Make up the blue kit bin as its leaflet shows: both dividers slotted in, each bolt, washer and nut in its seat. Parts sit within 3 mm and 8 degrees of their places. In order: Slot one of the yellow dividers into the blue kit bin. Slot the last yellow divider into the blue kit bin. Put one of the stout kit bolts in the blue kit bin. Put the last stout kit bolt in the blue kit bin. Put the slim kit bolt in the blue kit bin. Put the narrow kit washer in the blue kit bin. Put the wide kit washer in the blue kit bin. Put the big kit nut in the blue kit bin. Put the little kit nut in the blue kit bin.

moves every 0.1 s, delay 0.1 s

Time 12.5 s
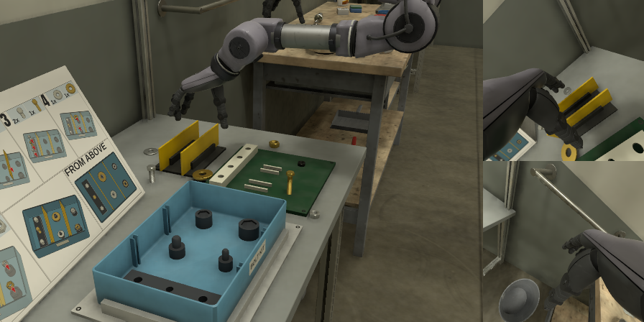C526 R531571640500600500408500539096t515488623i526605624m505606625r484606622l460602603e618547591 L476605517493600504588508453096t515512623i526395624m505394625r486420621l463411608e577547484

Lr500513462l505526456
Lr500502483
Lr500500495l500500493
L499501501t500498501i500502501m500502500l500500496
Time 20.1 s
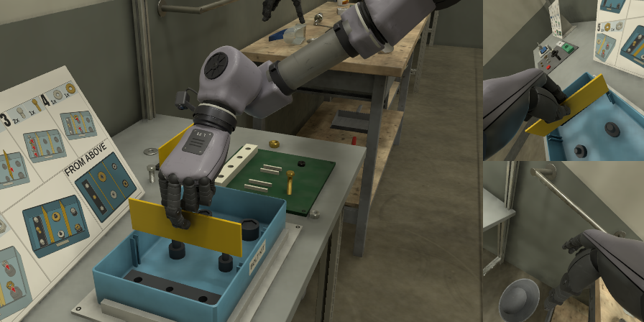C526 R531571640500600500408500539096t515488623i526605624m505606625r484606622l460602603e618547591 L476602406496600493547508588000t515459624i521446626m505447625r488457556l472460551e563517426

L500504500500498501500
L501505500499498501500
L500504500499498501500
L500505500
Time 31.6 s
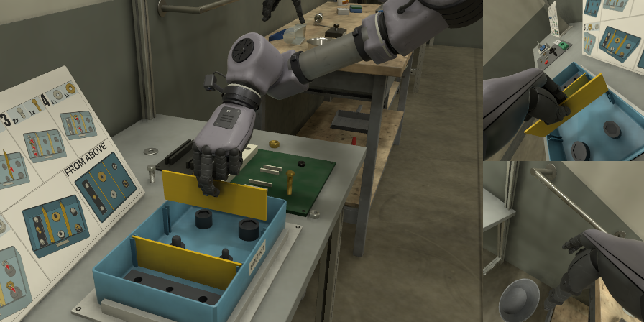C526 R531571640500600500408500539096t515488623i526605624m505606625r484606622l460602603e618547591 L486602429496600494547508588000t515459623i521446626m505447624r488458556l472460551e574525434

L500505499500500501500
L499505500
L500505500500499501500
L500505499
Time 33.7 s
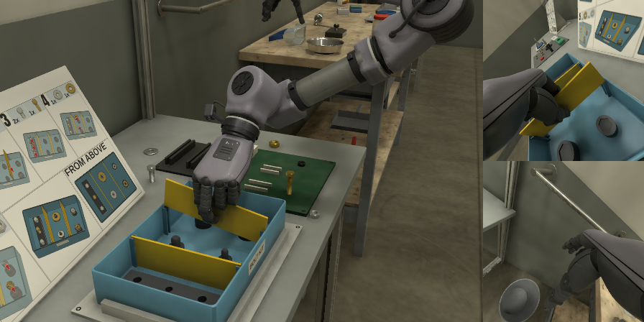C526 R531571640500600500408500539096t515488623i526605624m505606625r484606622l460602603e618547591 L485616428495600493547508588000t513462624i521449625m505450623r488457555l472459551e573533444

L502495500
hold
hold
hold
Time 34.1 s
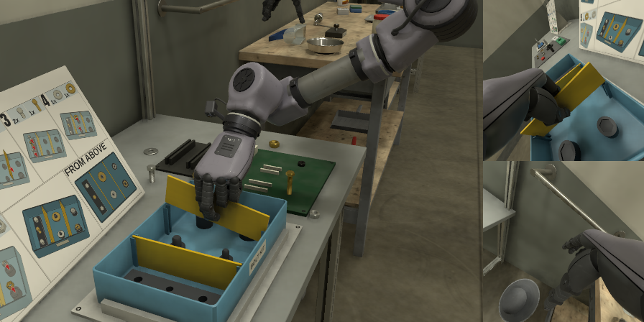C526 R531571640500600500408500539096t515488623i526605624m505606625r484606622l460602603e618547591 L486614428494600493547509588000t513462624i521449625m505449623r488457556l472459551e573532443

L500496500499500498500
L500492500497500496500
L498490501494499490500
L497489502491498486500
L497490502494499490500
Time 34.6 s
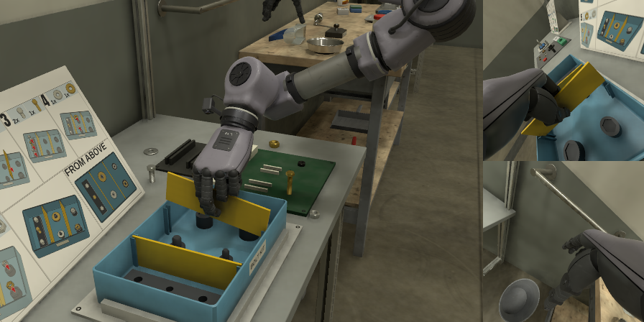C526 R531571640500600500408500539096t515488623i526605624m505606625r484606622l460602603e618547591 L486611428502599489547509588000t513462624i521449625m505449623r488457556l472459551e572533444

L499493500
L500496498
hold
hold
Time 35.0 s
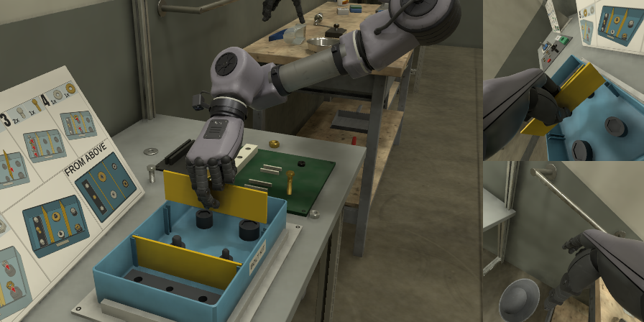C526 R531571640500600500408500539096t515488623i526605624m505606625r484606622l460602603e618547591 L486608428510598484547510588000t513462624i521449625m505449623r488457556l472459551e569534445

hold
L500502500499499500500
L500504500
L500505501
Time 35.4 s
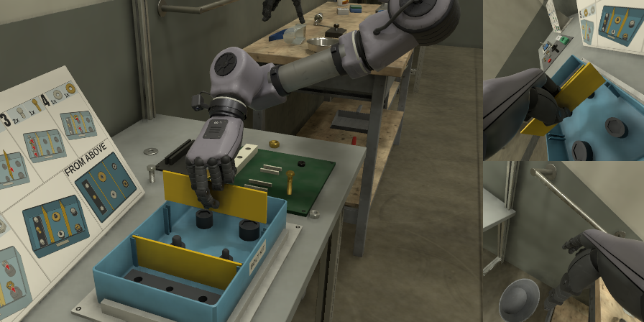C526 R531571640500600500408500539096t515488623i526605624m505606625r484606622l460602603e618547591 L486609428511598483546510588000t513462624i521449625m505449623r488457556l472459551e568534446

L500505500500499500500
L500506500
L499507500
L500511500
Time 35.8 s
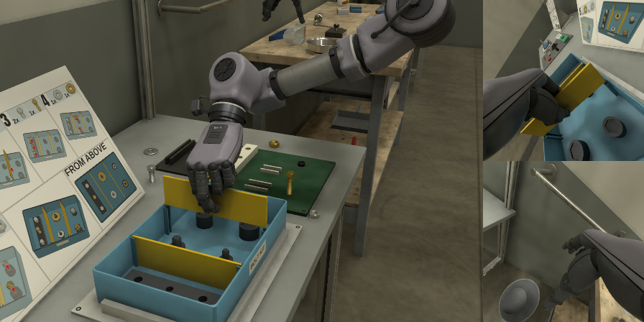C526 R531571640500600500408500539096t515488623i526605624m505606625r484606622l460602603e618547591 L486611428511598483545510589000t513462624i521449625m505449623r488457556l472459551e568535448

L500515500
L500520500
L500522500m500515490
L500522500
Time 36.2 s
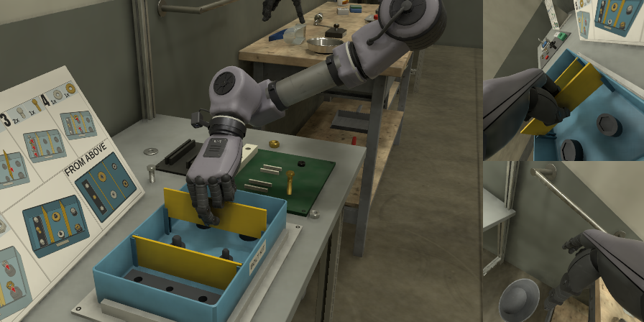C526 R531571640500600500408500539096t515488623i526605624m505606625r484606622l460602603e618547591 L486618428511598483545510589000t513462624i521449625m505449623r488457556l472459551e566537451

L500519501
L500515500
L500510500
L500505500
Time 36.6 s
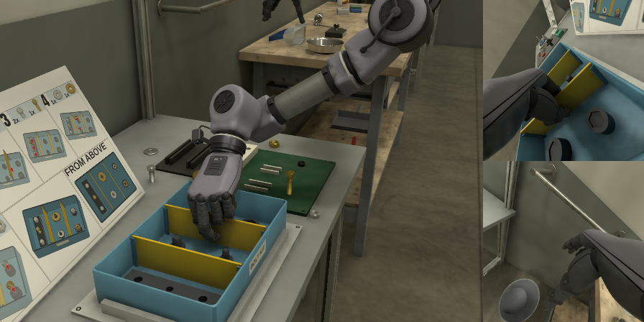C526 R531571640500600500408500539096t515488623i526605624m505606625r484606622l460602603e618547591 L486625428511598483545510589000t513462624i521449625m505449623r488457556l472459551e564540457

hold
hold
Lt505471487i499514493m500512493
Lt502490497i500505498m500504498
Lt500501500i500499500m500499500
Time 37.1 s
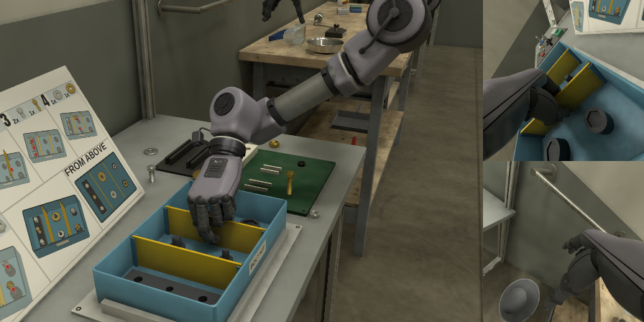C526 R531571640500600500408500539096t515488623i526605624m505606625r484606622l460602603e618547591 L486626428511598483545511589000t513462624i521449625m505449623r488457556l472459551e563540457

hold
Li500499500m500499500
Lt500500499
Lt500502500i500497500m500497500
Lt501506500i501490500m500492500r500502503l500501502
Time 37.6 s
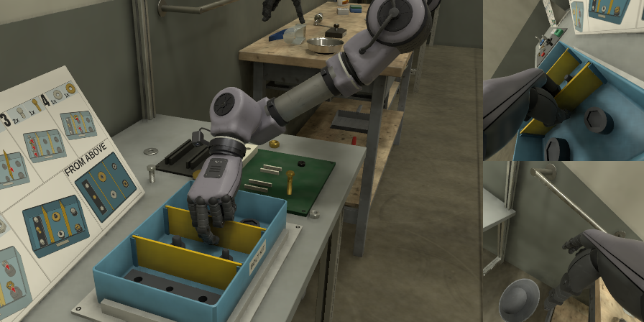C526 R531571640500600500408500539096t515488623i526605624m505606625r484606622l460602603e618547591 L486626428511598483545510589003t513464624i521447626m505447624r488457556l472459551e563540457

Lt502506500m500491501r500503505l501502505
Lt502503501i501494500m500494502r500502509l501503505
L501500500t501499500i500499500l500502506
L501496500r500501507
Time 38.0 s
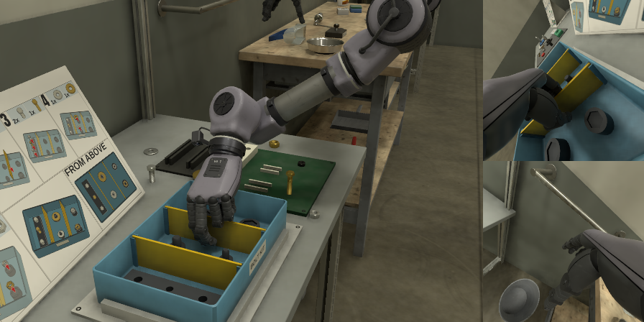C526 R531571640500600500408500539096t515488623i526605624m505606625r484606622l460602603e618547591 L485626428511598483545511589017t514470624i522438625m505439624r489460560l473462555e563540457

L501490500r500500507
L500478499r500500505l500500501
L500469499r500500501
L500466500r500500498
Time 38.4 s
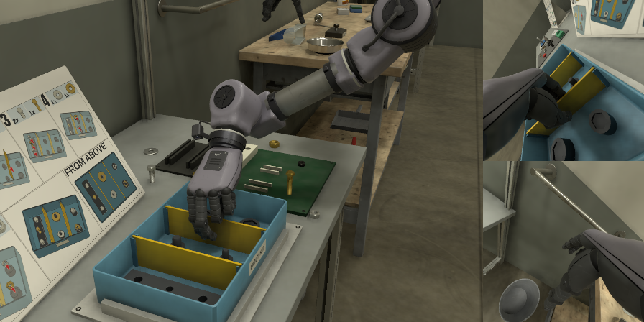C526 R531571640500600500408500539096t515488623i526605624m505606625r484606622l460602603e618547591 L486621428511598483545511589015t515468624i522438625m505439625r489460568l473462559e565539454

L500468500500500499500
L500476500
L500485500
L500493500
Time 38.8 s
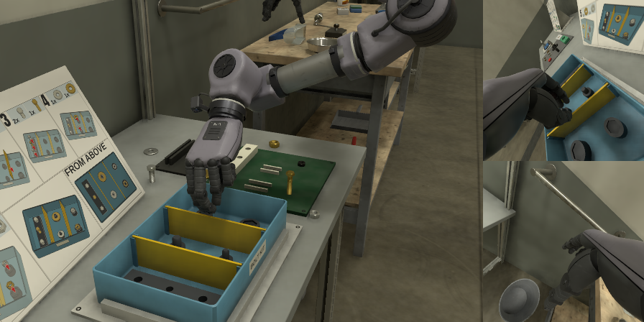C526 R531571640500600500408500539096t515488623i526605624m505606625r484606622l460602603e618547591 L486608428511598483545511589015t515468624i522438625m505439625r489460566l473462559e568534446

L500498500
hold
hold
Lt500501501i500498501
Lt500510503i501487503m500507494
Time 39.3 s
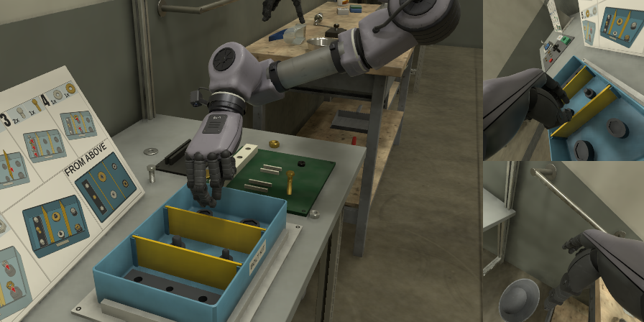C526 R531571640500600500408500539096t515488623i526605624m505606625r484606622l460602603e618547591 L486606428511598483545510589015t515468624i522438625m505439625r489460566l473462559e568534445

Lt500526503i503472503m500518476
Lt500537499i503463499m500518460
Lt501535496i503470496m500511461
Lm500501473
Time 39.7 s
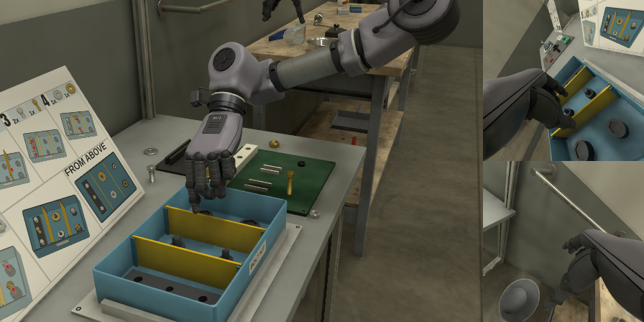C526 R531571640500600500408500539096t515488623i526605624m505606625r484606622l460602603e618547591 L486606428511598483545510589041t514490627i524412629m505456602r489460566l473462559e568534445

Lm500499487
Lm500499494
hold
Lt500497501i500499500
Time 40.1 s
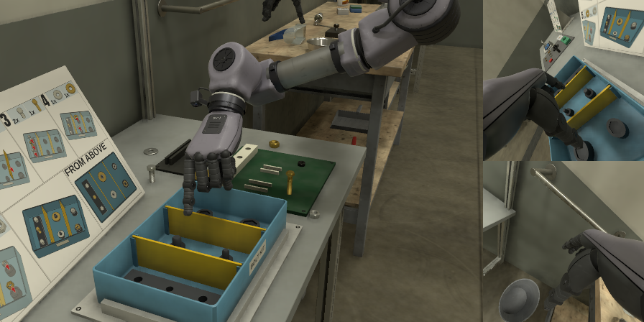C526 R531571640500600500408500539096t515488623i526605624m505606625r484606622l460602603e618547591 L486606428511598483545510589070t515512623i526397625m505457574r489460566l473462559e568534445

L501500504500502500500t500491501i500503500
L502500509500505500500t500488501i500507500
L503500515500511500500t500487500i499510500
L504500519500516499500t499489500i499510500
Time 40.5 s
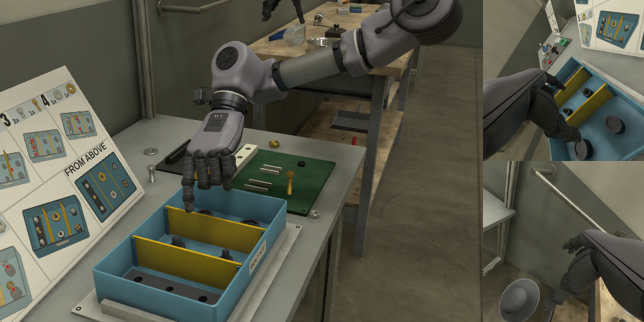C526 R531571640500600500408500539096t515488623i526605624m505606625r484606622l460602603e618547591 L486606431510598482550510586058t515502624i525403626m505457574r489460566l473462559e569534446

L504500521500519499500t499489500i499510500
L505500521500520499500t500489500i499510500
L505500521500520499500t500488500i499511500
L504500520500519499500t500488500i499511500
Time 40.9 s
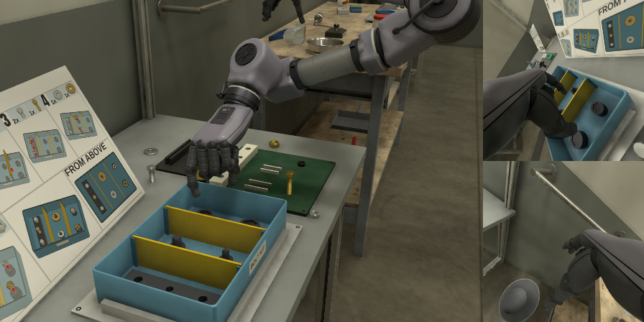C526 R531571640500600500408500539096t515488623i526605624m505606625r484606622l460602603e618547591 L488606439507598479571510569038t515489624i524415626m505457574r489460566l473462559e576534447

L504501521501519499500t500490500i499511500
L504501521501519499500t500493500i499510500
L505501520501520499500t501494499i499510498m500500499r500500499
L504501520501520499500t500504500i500501500m500500501
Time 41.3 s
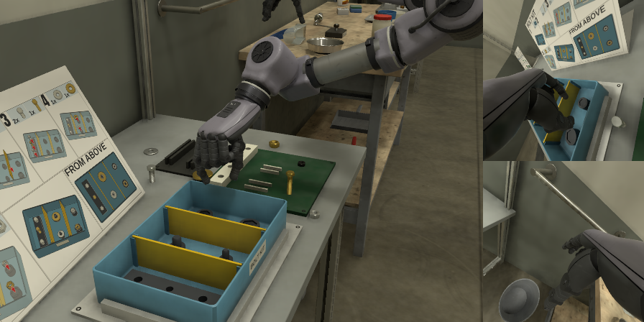C526 R531571640500600500408500539096t515488623i526605624m505606625r484606622l460602603e618547591 L489606448503598478588508547020t515478624i523429626m505457574r489460566l473462559e583533448

L505502520500520499500t500502500i500501500m500500501
L504502521500520499500t500499500i500501500m500500501
L504503520501519499500t501482496i499516495m500500497r500500498l500500499
L504505519501519499500t500499500i500500501m500500499r500500501l500500501
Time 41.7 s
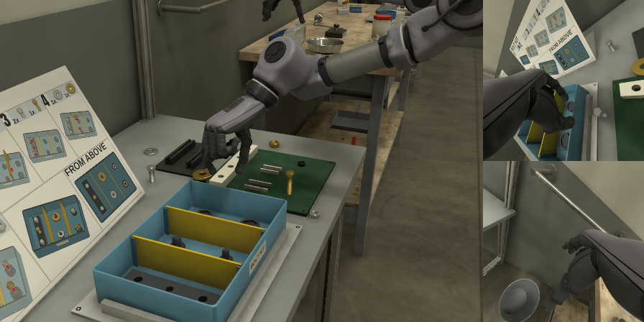C526 R531571640500600500408500539096t515488623i526605624m505606625r484606622l460602603e618547591 L491607457498598478598507520019t515478624i522432625m505457575r489460565l473462559e588532448

L504509517501519499500t500498500i500501500r500500501
L504513515501520499500t500508502i501491503l500500501
L502514509501516500500t500503501m500500501
L501514504501510500500
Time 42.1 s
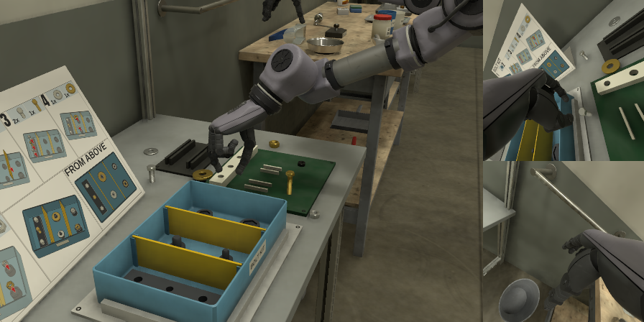C526 R531571640500600500408500539096t515488623i526605624m505606625r484606622l460602603e618547591 L492611463493598480600505492015t515475624i522433625m505457574r489460566l473462560e590532449

L500510500500504500500
L500505500
L500501500
hold
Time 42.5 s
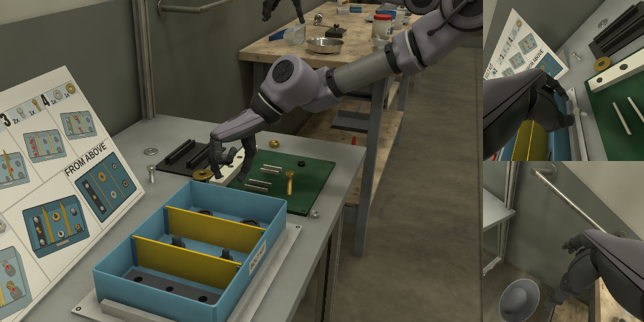C526 R531571640500600500408500539096t515488623i526605624m505606625r484606622l460602603e618547591 L492615464492598480599505486017t515476624i522431626m505457574r489460566l473462560e590532450

hold
hold
L500505500
L500511499500501499500
L500516500
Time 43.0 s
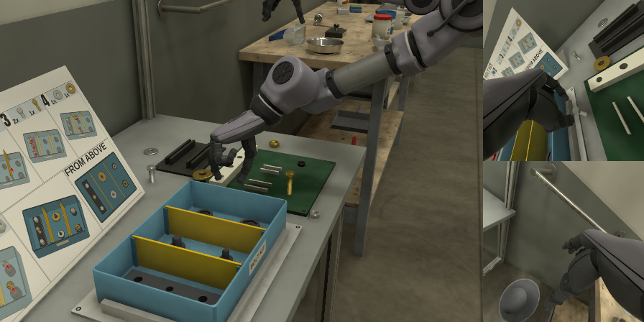C526 R531571640500600500408500539096t515488623i526605624m505606625r484606622l460602603e618547591 L492615464492598480599505487017t515476624i522431626m505457574r489460566l473462560e590533451

L500517500
L500514500
L500509500
L500504500
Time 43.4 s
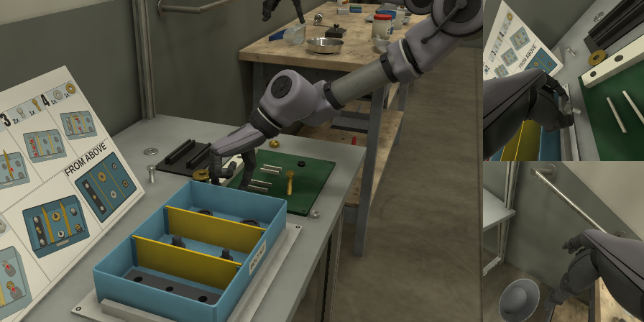C526 R531571640500600500408500539096t515488623i526605624m505606625r484606622l460602603e618547591 L492622464493598480599504486017t515476624i522431626m505457574r489460566l473462560e588535454

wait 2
Lt500498500i500503500
Lt500494500i500506500
hold
Lt500495500i500506500
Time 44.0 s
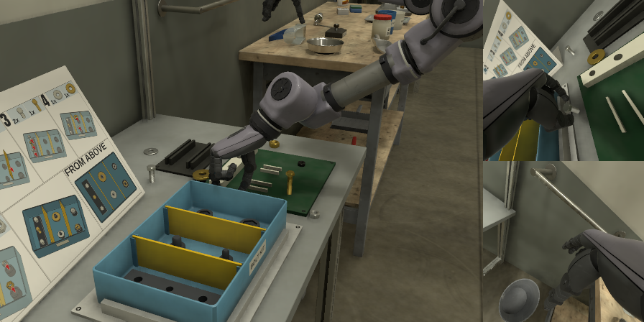C526 R531571640500600500408500539096t515488623i526605624m505606625r484606622l460602603e618547591 L492623464493598480599504486014t515474624i522433626m505457574r489460566l473462560e587535454

Lt500496500i500506500
Lt500496500i500506500
Lt500496500
Lt500493498i499508497m500500499r500500499l500500499
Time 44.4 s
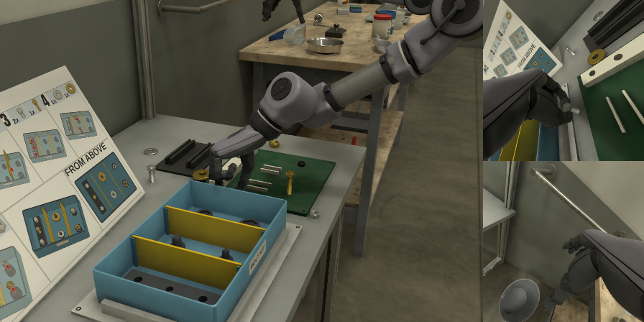C526 R531571640500600500408500539096t515488623i526605624m505606625r484606622l460602603e618547591 L492623464493598480599504486007t515469625i522439626m505457574r489460566l473462560e587535454

Lt502486495i499516493m500500497r500500497l500500497
Lt502479492i498522490
Lt503479492i498520491m500500497r500500497
Lt504478492i498520491m500500497r500500497l500500498
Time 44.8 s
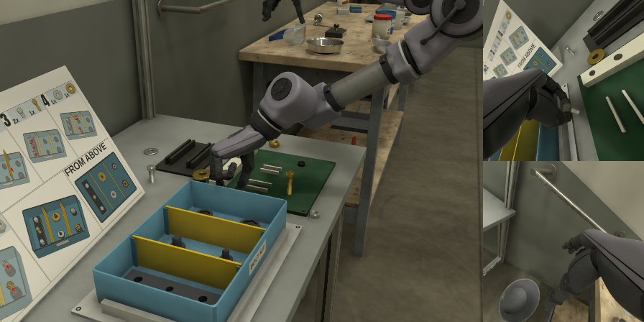C526 R531571640500600500408500539096t515488623i526605624m505606625r484606622l460602603e618547591 L492623464493598480599504486004t514468624i521442625m505457572r489460564l473462557e587535454

Lt506479493m500500497l500500498
Lt506480493i498521491m500500497r500500497l500500498
Lm500500497r500500497l500500498
L500499500
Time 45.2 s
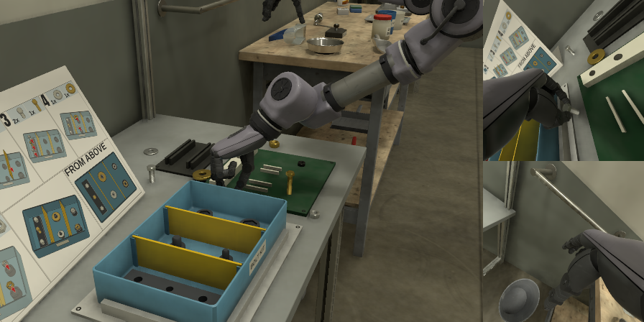C526 R531571640500600500408500539096t515488623i526605624m505606625r484606622l460602603e618547591 L492623464493598480599504486003t513467624i521442625m505457568r489460561l473462555e587535454

L500494499t506479493m500500497r500499497l500499498
L500487499
L500477500500496500500
L498468497500491500500t506479493m500499498r500499499l500499498
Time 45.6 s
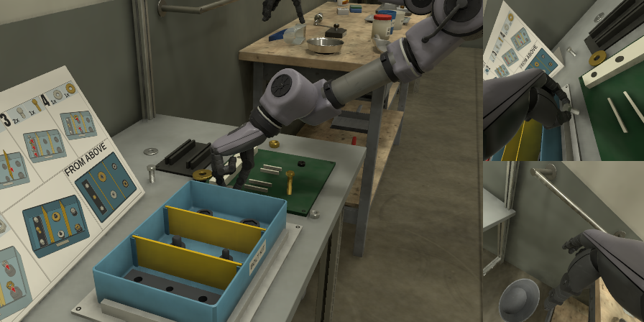C526 R531571640500600500408500539096t515488623i526605624m505606625r484606622l460602603e618547591 L492620464493598480599505486003t513467624i521442626m505457565r488459557l473462553e588534453

L491462484500485500500
L483461468500481500500
L475471454500479500500
L470484445500478500500
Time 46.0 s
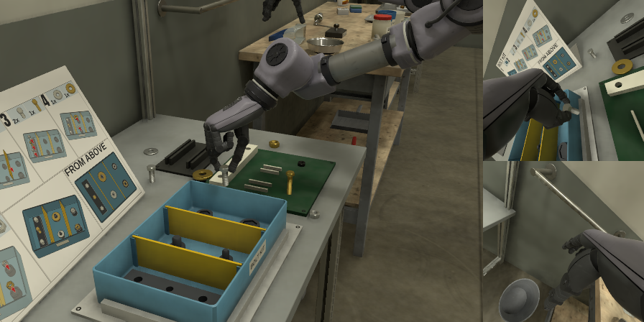C526 R531571640500600500408500539096t515488623i526605624m505606625r484606622l460602603e618547591 L489606457497598480600505505004t513467624i521442626m505456563r488458556l472461551e587529443

L468494440499477500500
L467497437499477500500t507479492r500499500l500499500
L467500437499477500500
L468500439499478500500
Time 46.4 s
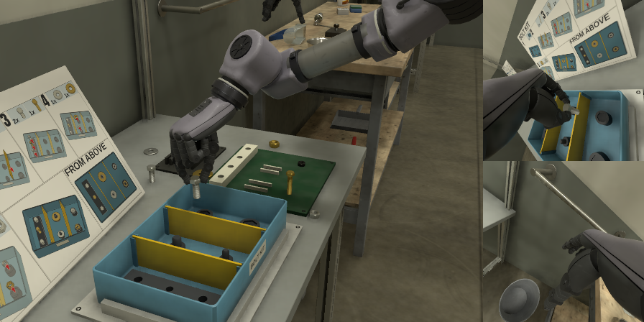C526 R531571640500600500408500539096t515488623i526605624m505606625r484606622l460602603e618547591 L477601433503598480593504537004t514467624i521442626m505456563r488458556l472461551e571522431

L468503439499477500500
L469507440499478501500
L474515450499480501500
L482522465499483500500
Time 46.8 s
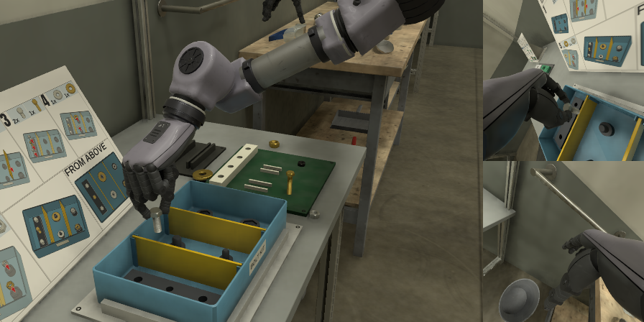C526 R531571640500600500408500539096t515488623i526605624m505606625r484606622l460602603e618547591 L464603408509598482577504564004t515467624i521441626m505456563r488457556l472460551e554523433

L492524484499489500500
L497520495499495500500
L500512500
L500505501
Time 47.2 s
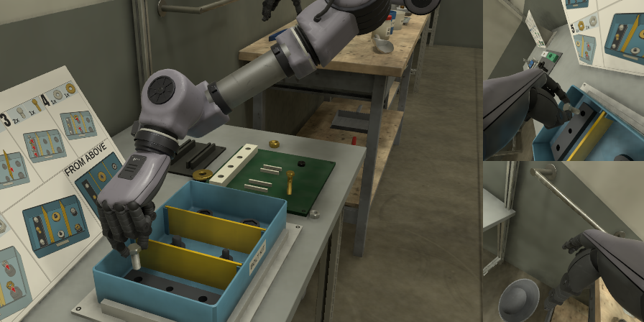C526 R531571640500600500408500539096t515488623i526605624m505606625r484606622l460602603e618547591 L459611399512598484565504576004t515467624i521441626m505456563r488457556l472460551e541529444

hold
hold
L501503500499499501500
L501505500498499501500
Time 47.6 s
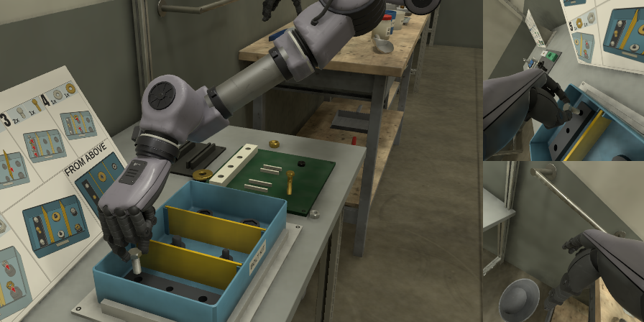C526 R531571640500600500408500539096t515488623i526605624m505606625r484606622l460602603e618547591 L459612399512598483565505576004t515467624i521441626m505456563r488457556l472460551e540530445

L501506501497499501500
L500505501
L499506500499500501500
L500507499
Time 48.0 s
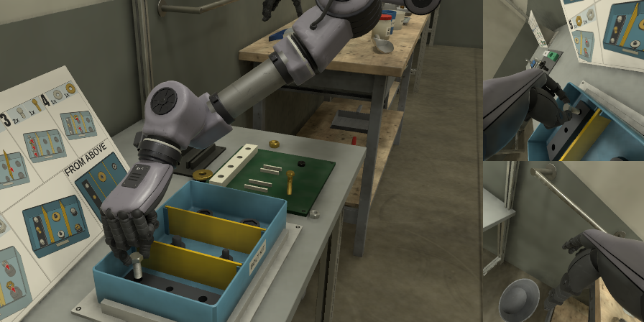C526 R531571640500600500408500539096t515488623i526605624m505606625r484606622l460602603e618547591 L459614399511597481564508577004t515467624i521441626m505456563r488457556l472460551e539531448

L500510500
L500511500
L500511500
L500508500
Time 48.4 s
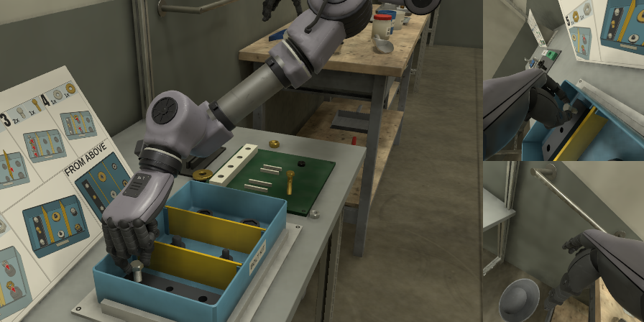C526 R531571640500600500408500539096t515488623i526605624m505606625r484606622l460602603e618547591 L459618399511597480564508577004t515467624i521441626m505456563r488457556l472460551e536532451

L500505500
hold
hold
hold
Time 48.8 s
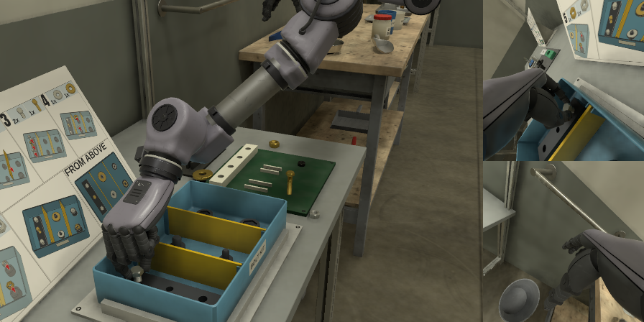C526 R531571640500600500408500539096t515488623i526605624m505606625r484606622l460602603e618547591 L459620399511597480564508577004t515467624i521441626m505456563r488457556l472460551e534532453

Lt502490497i499512496
Lt500501500i500501500
Li500499500
hold
Lt501500500i500499500
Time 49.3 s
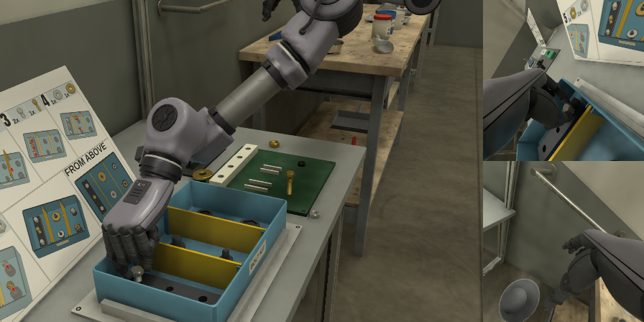C526 R531571640500600500408500539096t515488623i526605624m505606625r484606622l460602603e618547591 L459621399511597480564508577007t515470624i522440626m505456563r488457556l472460551e534532453

Li500499500
Lt500505500i500495500m500500501
Lt500506500i501493499m500501505r500502504l500501504
Li501495499m500502507r500501505
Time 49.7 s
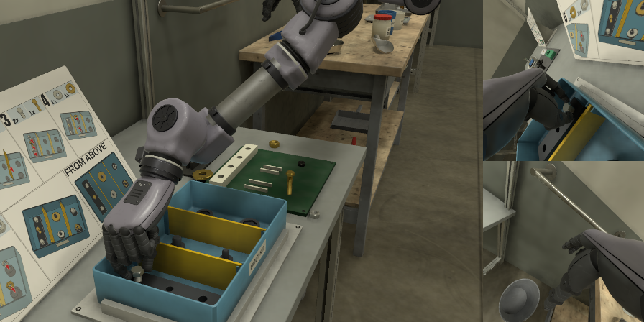C526 R531571640500600500408500539096t515488623i526605624m505606625r484606622l460602603e618547591 L459621398511597480564508577011t515472624i522437626m505456563r488457556l472460551e534532453

Lt500501500m500501507r500501505l500501504
Lt500499500m500500506r500501506l500501504
Lt500498500i500501500m500499504l500501504
Lr500501504
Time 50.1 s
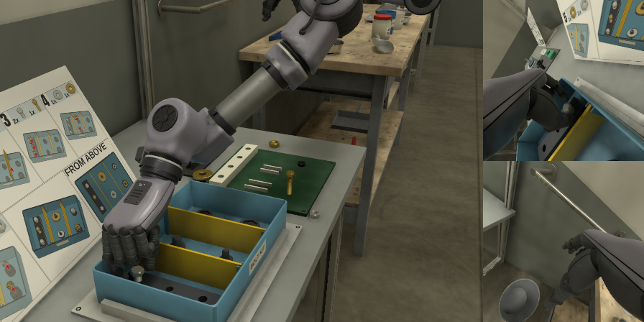C526 R531571640500600500408500539096t515488623i526605624m505606625r484606622l460602603e618547591 L459621399511597480564508577015t515475624i522433625m505457571r489459562l473461556e534532454

Ll500501502
Lm500500501
L500496500
L500490500
L500481500t500503500i500497500
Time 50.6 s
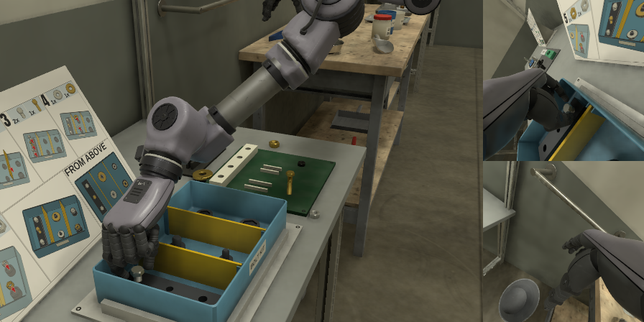C526 R531571640500600500408500539096t515488623i526605624m505606625r484606622l460602603e618547591 L459620399511597480564508577013t515473624i522434625m505457574r489460566l473463559e534532453

L500473501501501500500
L499469512502503501500
L497472531503505501500
L495479550504506501500
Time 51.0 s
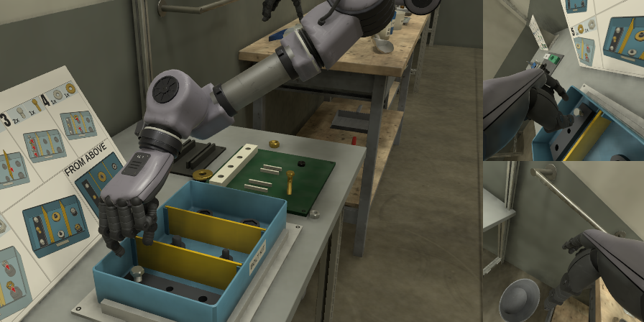C526 R531571640500600500408500539096t515488623i526605624m505606625r484606622l460602603e618547591 L459610400510598481565508576017t515476624i522431625m505457574r489460566l473463559e543530444

L494488558504507501500
L494495560504507501500
L494499562504507501500
L493500562505506501500
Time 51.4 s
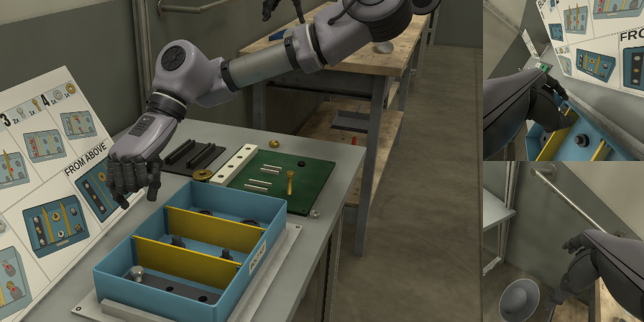C526 R531571640500600500408500539096t515488623i526605624m505606625r484606622l460602603e618547591 L457604426506599486573506569018t515476624i522431625m505457574r489460566l473463559e550532444

L493500561505506501500
L493500562504506501500
L494500560504506501500
L494500561504507501500
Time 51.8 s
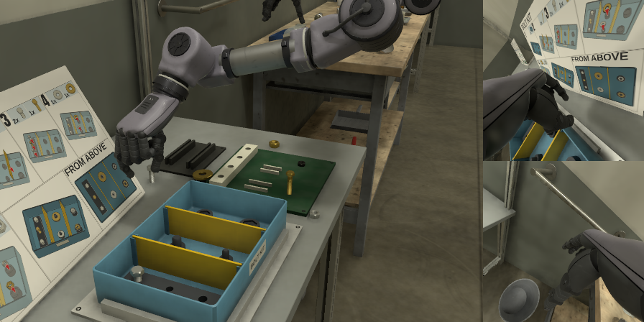C526 R531571640500600500408500539096t515488623i526605624m505606625r484606622l460602603e618547591 L454604451503600491578503562018t515476624i522431625m505457574r489460566l473463559e551539457

L493501561504507501500
L494504560504506501500
L494506557504506501500
L495512549504506501500
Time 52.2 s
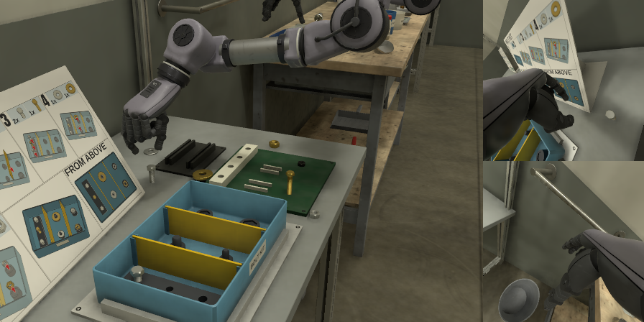C526 R531571640500600500408500539096t515488623i526605624m505606625r484606622l460602603e618547591 L451605477501600496584501555018t515476624i522431625m505457574r489460566l473463559e551545475

L496520535503505501500
L499523519502503501500
L500519508
L500513502501501500500
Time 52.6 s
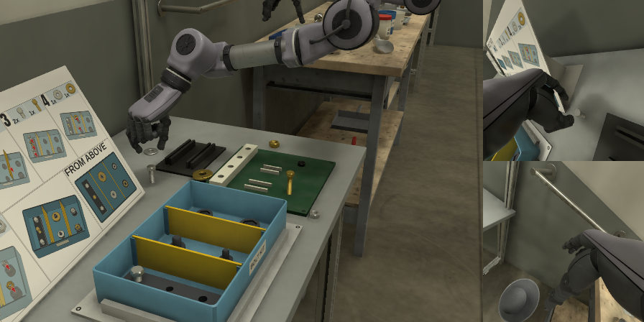C526 R531571640500600500408500539096t515488623i526605624m505606625r484606622l460602603e618547591 L450611490500600499587500550018t515476624i522431625m505457574r489460566l473463559e550547486

L500506500
hold
hold
hold
L500505499
